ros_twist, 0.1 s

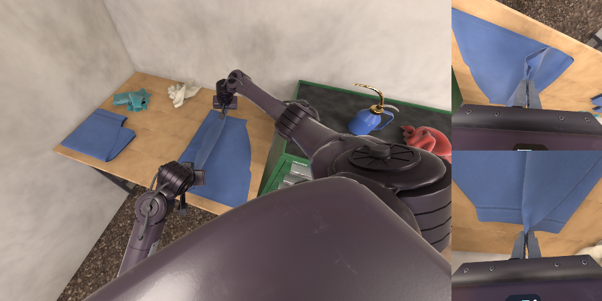R 673 -385 862, 32 -22 -92, 57 82 0, 5. L 393 -77 935, 35 -24 -90, 57 82 0, 3. Base. Head -32 57. Camera 112 -42 1510, 46 -28 -84, -52 -85 0

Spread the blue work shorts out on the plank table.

right_twist: {linear: {x: 0.000, y: 0.000, z: 0.000}, angular: {x: 0.00, y: 0.00, z: 0.00}}
right_gripper: {position: 0.003}
left_twist: {linear: {x: 0.000, y: 0.000, z: 0.000}, angular: {x: 0.00, y: 0.00, z: 0.00}}
left_gripper: {position: 0.000}
cmd_vel: {linear: {x: -0.024, y: -0.029}, angular: {z: 0.03}}
head: {pan: 0.00, tilt: 0.00}
